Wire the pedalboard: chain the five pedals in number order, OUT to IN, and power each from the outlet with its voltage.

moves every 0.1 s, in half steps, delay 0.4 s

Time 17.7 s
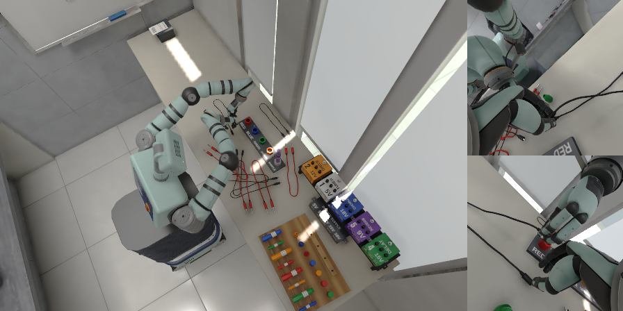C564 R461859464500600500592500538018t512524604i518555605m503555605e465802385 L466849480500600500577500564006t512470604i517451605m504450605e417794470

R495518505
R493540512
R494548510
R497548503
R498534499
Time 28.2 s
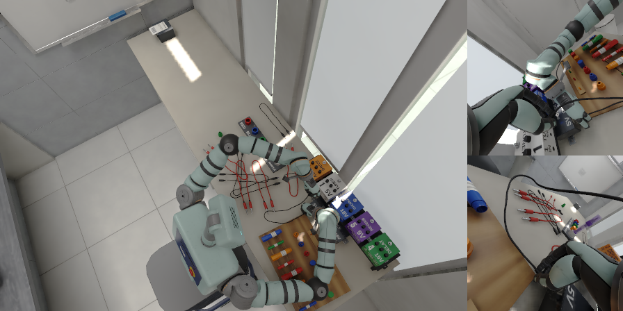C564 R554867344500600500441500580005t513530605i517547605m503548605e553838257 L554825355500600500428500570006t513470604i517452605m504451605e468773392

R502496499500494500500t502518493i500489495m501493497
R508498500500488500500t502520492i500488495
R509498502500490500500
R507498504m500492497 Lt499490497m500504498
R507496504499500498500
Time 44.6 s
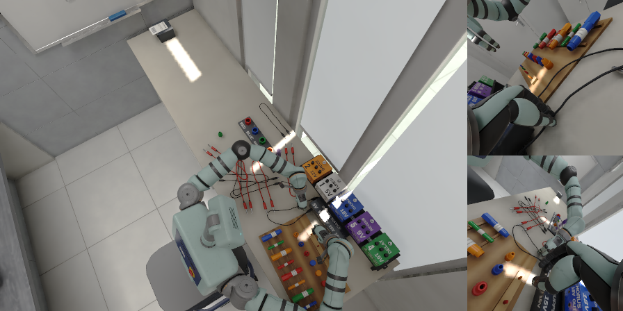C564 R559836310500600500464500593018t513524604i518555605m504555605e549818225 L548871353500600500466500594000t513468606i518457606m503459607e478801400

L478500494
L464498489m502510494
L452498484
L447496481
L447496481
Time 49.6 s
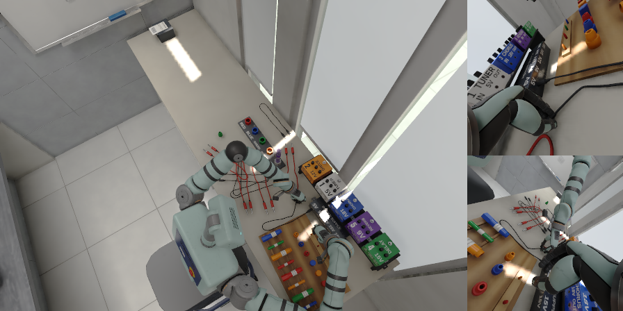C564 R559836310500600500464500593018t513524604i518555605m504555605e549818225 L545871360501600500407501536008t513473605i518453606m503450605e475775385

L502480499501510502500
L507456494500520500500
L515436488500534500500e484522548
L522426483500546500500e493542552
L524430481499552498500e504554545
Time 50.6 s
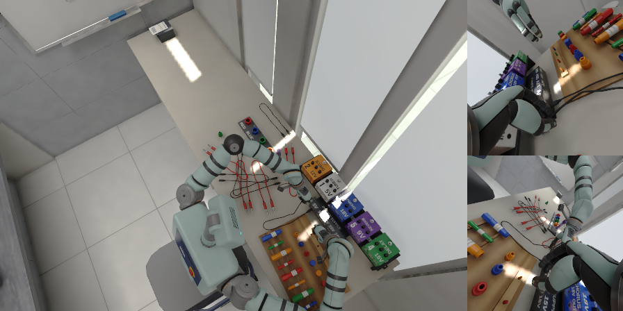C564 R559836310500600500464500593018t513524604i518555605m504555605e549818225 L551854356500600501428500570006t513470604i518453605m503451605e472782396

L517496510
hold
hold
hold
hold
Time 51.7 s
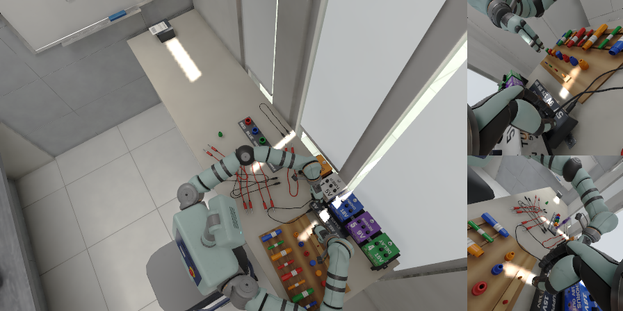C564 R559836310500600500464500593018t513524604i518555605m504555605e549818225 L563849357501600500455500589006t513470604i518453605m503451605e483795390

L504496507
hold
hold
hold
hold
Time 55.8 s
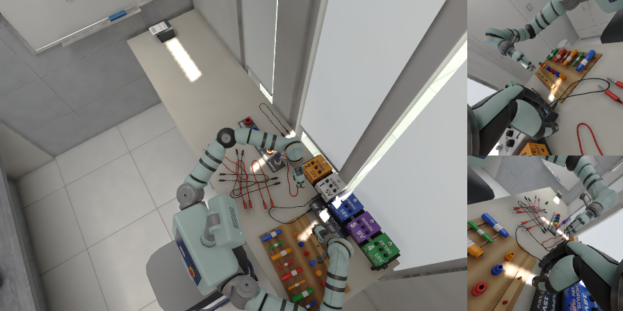C564 R559836310500600500464500593018t513524604i518555605m504555605e549818225 L539835374501600500464501593020t513477604i518444605m503444605e461784408

L447500535501504502500
L474498518
L491498505
hold
hold
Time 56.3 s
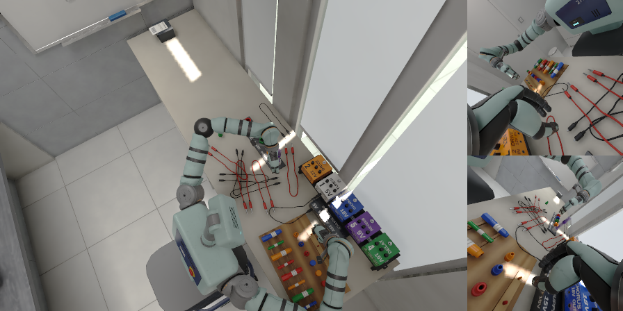C564 R559836310500600500464500593018t513524604i518555605m504555605e549818225 L513834391501600499472501596020t513477604i518444605m503444605e437783419

B500501499
B495505490
B487512475
B478521459
B472529446
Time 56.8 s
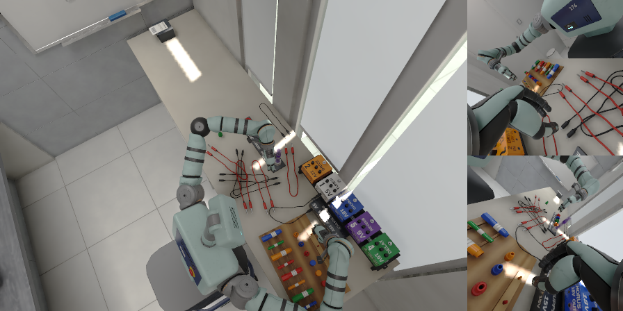C564 R559836310500600500464500593018t513524604i518555605m504555605e549818225 L510834394500600500473500596020t513477604i518444605m503444605e434783420

B468533438
B467534435
B470532438
B474528447
B480521461
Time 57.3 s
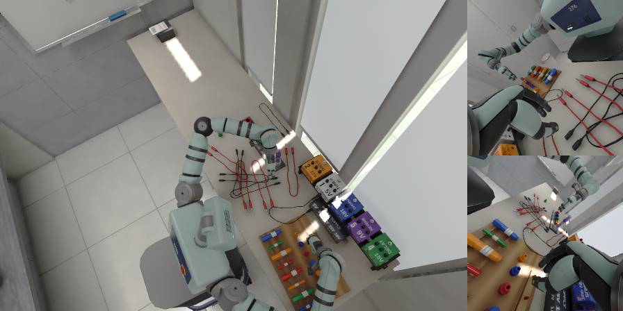C564 R549836297500600500475500597018t513524604i518555605m504555605e529818213 L510834386500600500484500599020t513477604i518444605m503444605e437783421

B488511477
hold
hold
hold
hold
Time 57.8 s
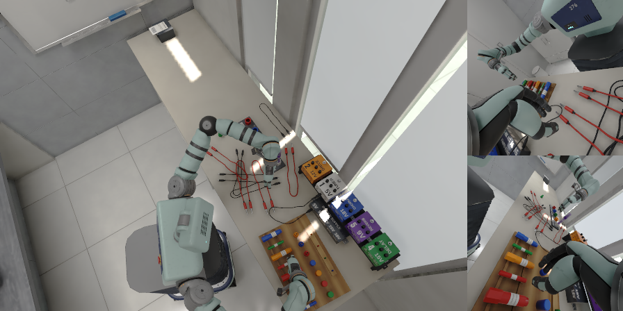C564 R527836278500600500496500600018t513524604i518555605m504555605e490818200 L507834373500600500505500600020t513477604i518444605m503444605e445783422

hold
hold
hold
hold
hold
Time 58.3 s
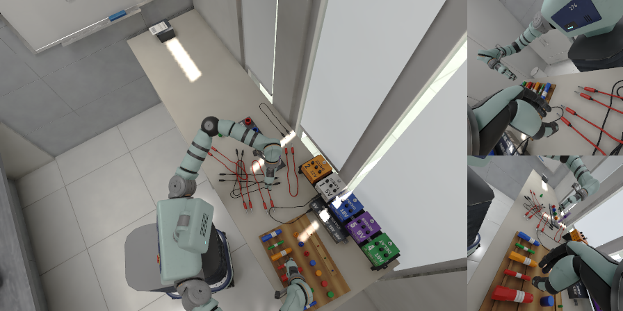C564 R527837276500600500497500600018t513524604i518555605m504555605e488818199 L508834371500600500507500600020t513477604i518444605m503444605e445783422

hold
R506504523500502500500t499495500i500504500m500504500
R520512550500506500500
R533522576500508500500
R540528593500510500500
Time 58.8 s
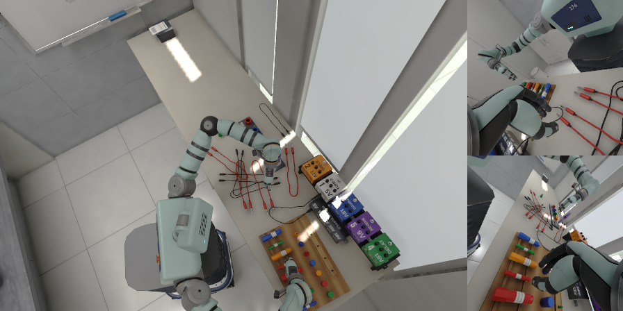C564 R526837276500600500497500600018t513524604i518555605m504555605e488818199 L508834372500600500506500600020t513477604i518444605m503444605e445783422

R542532599499512498500
R540532599501512498500
R540536599501510498500
R538542591501510498500
R526538563501508498500
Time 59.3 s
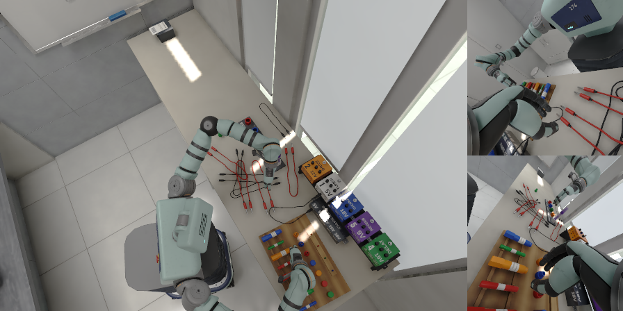C564 R533841292499600500503500600026t512520604i518559605m504559605e497822212 L508834372500600500506500600020t513477604i518444605m503444605e445783422

R513526532
R503512510501502498500
R498502501
hold
hold
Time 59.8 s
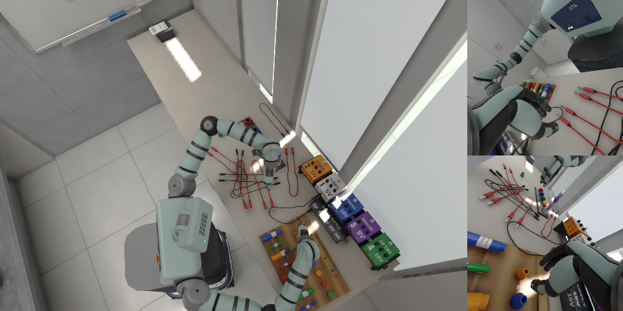C564 R543852316499600499512501599027t512520604i518559605m504559605e505828233 L508834372500600500506500600020t513477604i518444605m503444605e445783422

hold
hold
hold
R497496497
hold
hold
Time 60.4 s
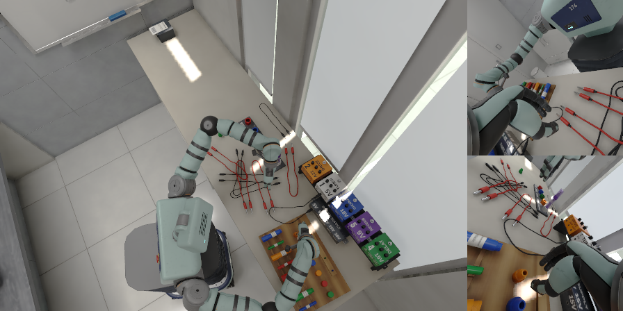C564 R544854317500600500512500599027t512520604i518559605m504559605e505829234 L508834372500600500506500600020t513477604i518444605m503444605e445783422

hold
R485508500
R475520501
R479530500
R487538499
R494534500
R498524499t500502500i500498500m500498500
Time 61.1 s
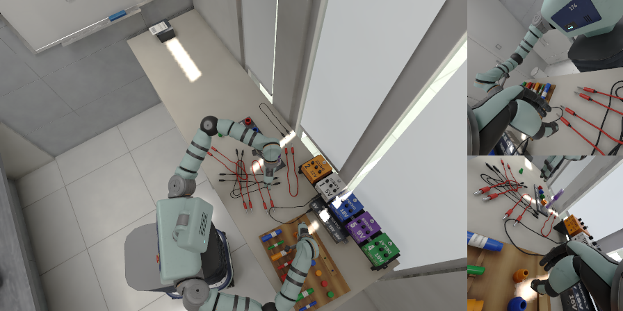C564 R543855317500600500512500599027t512520604i518559605m504559605e505829233 L508834372500600500506500600020t513477604i518444605m503444605e445783422

R498512499t500504500i500495500m500495500
R498502499t500504500
Rt500504500i500495500m500495500
Rt500503500i500495500m500495500
Rt500503500i500495500m500495500
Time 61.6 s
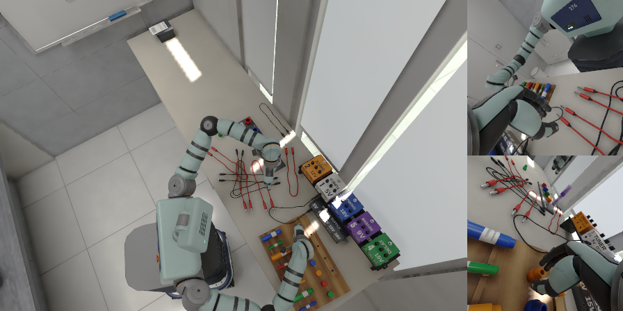C564 R540864317500600500512500599026t512520604i518559605m504558605e504835232 L508834372500600500506500600020t513477604i518444605m503444605e445783422

Rt500503500i500495500m500495500
Rt500499500i500495500m500495500
Rt500502499i500499499m500500499
R498494499t501507498i499497498m500500499
R498478499t501512497i499496498m500499499
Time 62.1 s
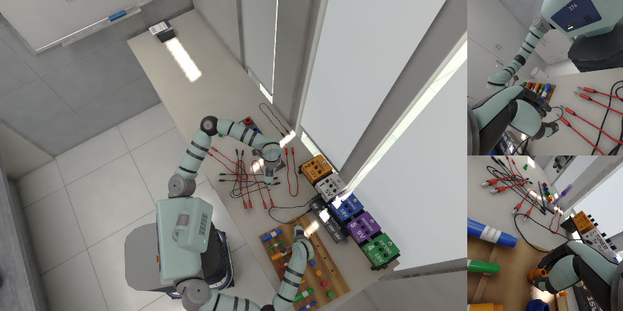C564 R540865317500600500512500599013t513525604i518551605m504551605e504835232 L508834372500600500506500600020t513477604i518444605m503444605e445783422

R496456495t501511497i499495498m500498499
R484434473t500506499i500496499
R469426446
R455446419i500495499
R446474401t500507498i500495498m500497499
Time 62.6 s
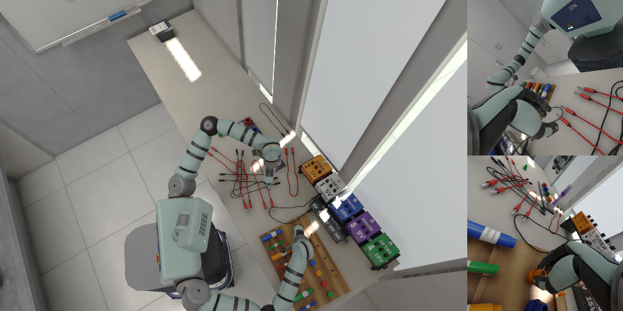C564 R540863317500600500512500599010t513527604i518549605m504549605e504834232 L508834372500600500506500600020t513477604i518444605m503444605e445783422

R442490394t500508497i499494498
R442496394t500509497
R440502394t500510497i499494498m500496499
R441508398
R448530410t501509498
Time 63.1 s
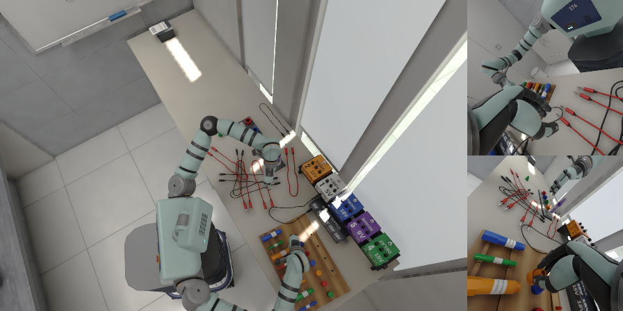C564 R531850301501600500513500599009t513527604i518549605m503549605e499826215 L508834372500600500506500600020t513477604i518444605m503444605e445783422

R460556430
R476566459499500502500
R492560486
R498540499
R498518501
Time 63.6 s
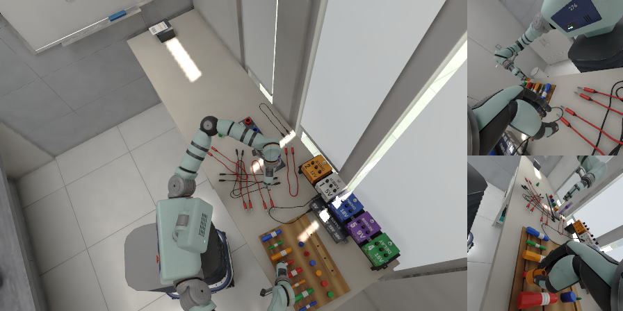C564 R516853274501600501513499599008t513528604i517549605m503549605e477821189 L508834371500600500506500600020t513477604i518444605m503444605e445783422

hold
R496498499
Rt499509497
hold
hold
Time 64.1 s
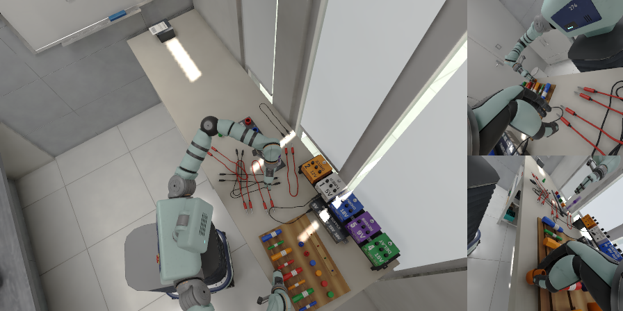C564 R514866268500600500513500599008t513528604i517549605m503548605e471824185 L508834372500600500506500600020t513477604i518444605m503444605e445783422

hold
R498500501t500507498i500495499m501497499
Rt500502500i500498500m500499500
Rt500499500i500501500m500501500
Rt500499500i500502500m500502500
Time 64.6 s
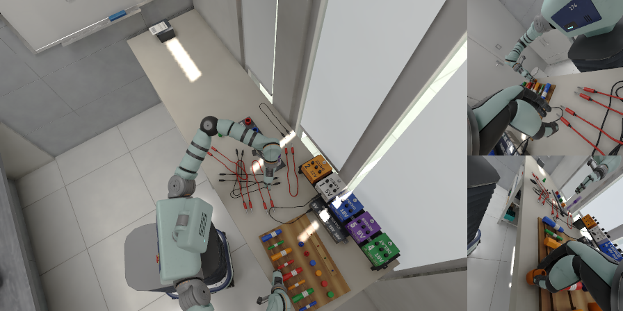C564 R514866268500600500513500599008t512528604i517549605m503548605e471824185 L508834372500600500506500600020t513477604i518444605m503444605e445783422

Rt500499500i500502500m500503500
Rt500498500i500503500m500503500
R498492499t500495500i500507500m500507500
R498474499t500494500m500507500
R501454504t500499500i500502500m500503500
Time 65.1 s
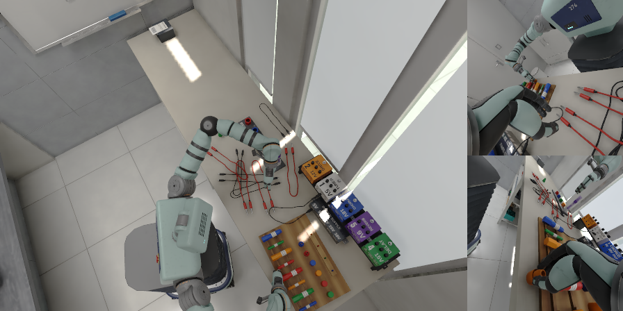C564 R514866268500600500513500599011t513525605i518550605m503549605e471824185 L508834372500600500506500600020t513477604i518444605m503444605e445783422

R522438527t500498500i500503500m500504500
R545434552i500503500
R565454571
R577478583
R578488587
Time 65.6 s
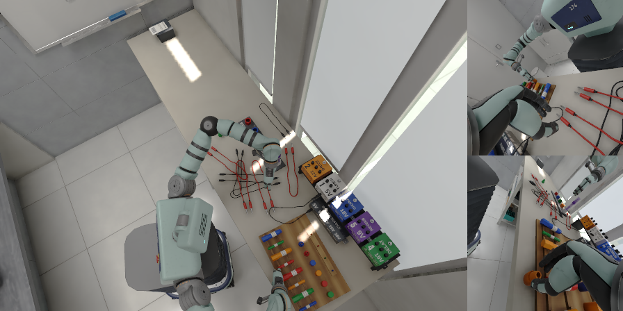C564 R514862269500600500513500599023t513521605i518556605m503557605e472822185 L508834371500600500506500600020t513477604i518444605m503444605e445783422

R578492587
R578500587
R573508584
R554512560
R530510533
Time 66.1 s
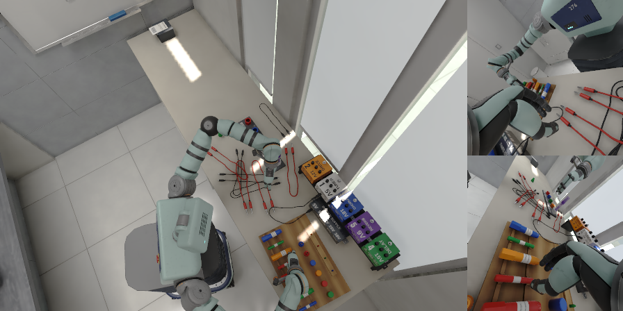C564 R532852288499600500512501599027t513520605i518559605m503559605e493826206 L508834372500600500506500600020t513477604i518444605m503444605e445783422

R511506511
hold
hold
hold
R488508503
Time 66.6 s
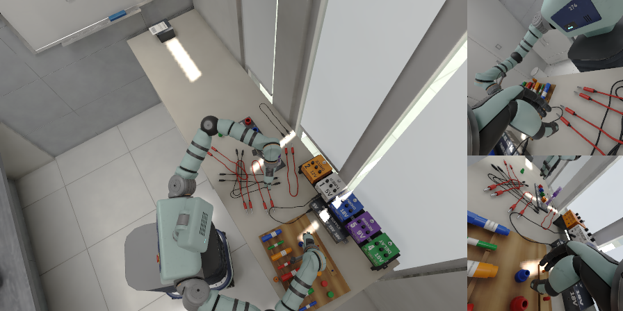C564 R548854306499600499512501599027t513520605i518559605m503559605e504828228 L508834372500600500506500600020t513477604i518444605m503444605e445783422

R481520505
R484532502
R490538501
R494532500
R498524499t500504500i500497500m501497500
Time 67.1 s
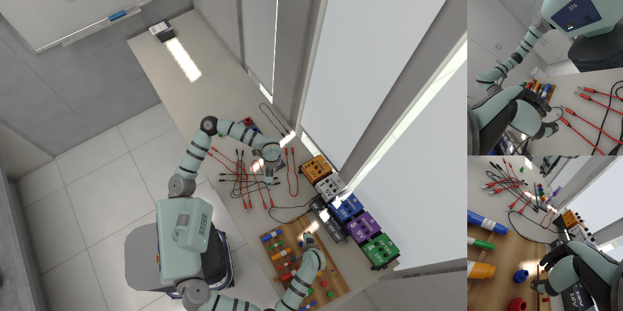C564 R548855307500600500513500599027t513520605i518559605m503559605e504829228 L508834372500600500506500600020t513477604i518444605m503444605e445783422

Rt500506500i500495500m501495500
R498500501t500506500i500495500m500495500
Rt500505500i500495500m500495500
Rt500505500i500495500m500495500
Rt500505500i500494500m500495500
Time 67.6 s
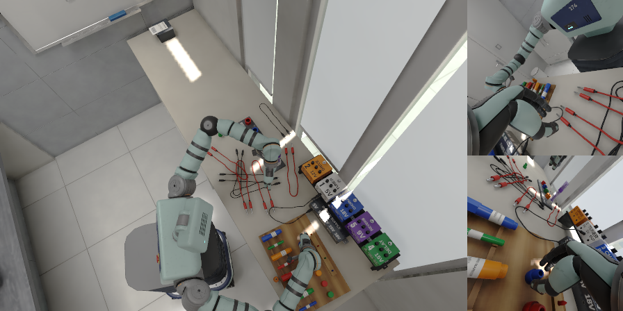C564 R546864307500600500513500599026t513520605i518559605m503559605e502835227 L508834372500600500506500600020t513477604i518444605m503444605e445783422

Rt500499500i500499500m500495500
R498498499m500495500
Rt500499499m500495500
Rt501507499i500495499m500500499
Rt501512497i500492498m500500499
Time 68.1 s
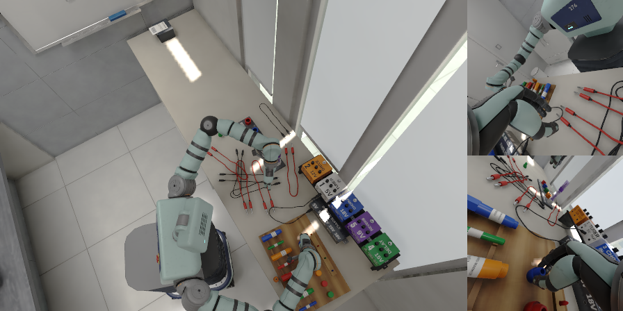C564 R546865307500600500513500599012t512527605i518552606m504551605e502835227 L508834372500600500506500600020t513477604i518444605m503444605e445783422

R498494499i500493498
R498476499t501509497
R493454496m500498499
R471434477t502509498i499493498
R444424453i499492498
